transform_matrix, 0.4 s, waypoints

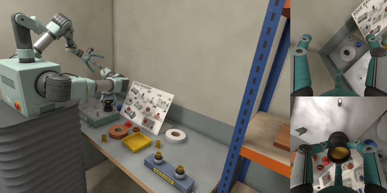R 535 36 926, 2 2 -100, 100 -2 2, 46, tips 0 -31 144, 25 18 145, -27 15 144. L 625 232 1182, 71 -41 -57, -50 -87 0, 142, tips 0 82 147, 71 -41 147, -71 -41 147. Base. Camera -314 -906 1486, 76 54 -36, 59 -81 5
right matrix: 0.019 1.000 0.024 0.535 1.000 -0.019 0.020 0.036 0.020 0.024 -1.000 0.926; gripper: 0.046; thumb: 0.000 -0.031 0.144; index: 0.025 0.018 0.145; middle: -0.027 0.015 0.144
left matrix: 0.496 -0.496 0.713 0.625 -0.279 -0.869 -0.410 0.232 0.822 0.004 -0.569 1.182; gripper: 0.142; thumb: 0.000 0.082 0.147; index: 0.071 -0.041 0.147; middle: -0.071 -0.041 0.147
base: 0.000 0.000 0.000

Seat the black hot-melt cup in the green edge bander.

right matrix: 0.020 0.999 0.027 0.536 1.000 -0.020 0.023 0.035 0.023 0.026 -0.999 0.910; gripper: 0.031; thumb: 0.000 0.006 0.124; index: -0.017 -0.009 0.112; middle: 0.016 -0.010 0.112
left matrix: 0.496 -0.496 0.713 0.625 -0.280 -0.869 -0.409 0.232 0.822 0.003 -0.570 1.182
base: 0.000 0.001 0.000
